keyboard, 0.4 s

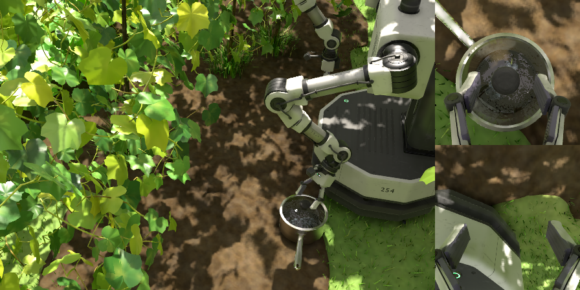R 470 1342 1866, 0 100 -1, 26 1 97, 96. L 329 1443 1284, -48 82 -31, -54 0 84, 70. Camera 1603, 0 67 74, 100 0 0

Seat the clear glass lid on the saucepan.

L> a43 r56 s4
